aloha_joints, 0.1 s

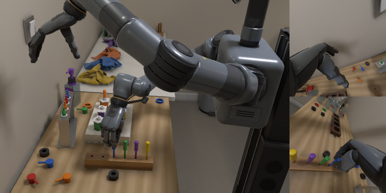R joints 49 26 -60 107 53 -64 6, 476 129 113, 0 0 -100, 28 96 -1, 7, tips 17 34 123, 24 58 125, 6 58 125, -13 40 61. L joints 100 67 -66 78 -104 90 -129, 639 200 462, 0 0 -100, -94 -34 0, 96, tips 17 13 122, 29 -106 123, 6 -107 125, -18 -107 121. Torso joints 652. Base. Camera 278 961 764, 10 -88 -47, -99 -14 6
[1.748, 1.170, -1.150, 1.364, -1.819, 1.578, -2.251, 1.00, 0.017, 0.013, 0.122, 0.029, -0.106, 0.123, 0.006, -0.107, 0.125, -0.018, -0.107, 0.121, 0.859, 0.451, -1.055, 1.865, 0.929, -1.120, 0.101, 0.07, 0.017, 0.034, 0.123, 0.024, 0.058, 0.125, 0.006, 0.058, 0.125, -0.013, 0.040, 0.061, 0.652, 0.000, 0.000, 0.000]

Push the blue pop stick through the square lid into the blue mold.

[1.748, 1.170, -1.150, 1.365, -1.819, 1.578, -2.250, 1.00, 0.017, 0.013, 0.122, 0.029, -0.106, 0.123, 0.006, -0.107, 0.125, -0.018, -0.107, 0.121, 0.894, 0.465, -1.013, 1.905, 0.969, -1.173, 0.120, 0.00, 0.018, 0.045, 0.120, 0.023, 0.051, 0.123, 0.006, 0.052, 0.122, -0.013, 0.041, 0.058, 0.652, 0.000, 0.000, 0.000]
